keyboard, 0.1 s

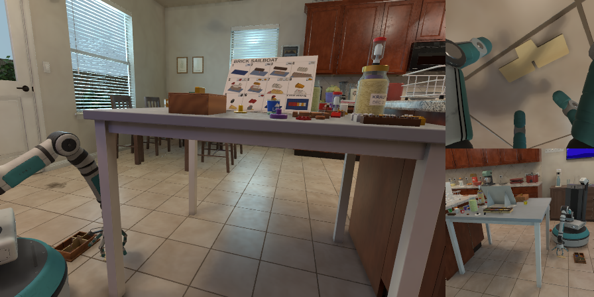R -589 815 1119, -1 100 0, 26 0 97, 102, tips 0 -64 147, 113 -36 129, 33 46 147, -34 46 147, -113 -37 129. Base. Camera 888, 1 21 98, 100 -3 0

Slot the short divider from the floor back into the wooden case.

> d4 f4 e1 x18 thumb 0 3 0 middle -2 -3 -1 ring 2 -3 0
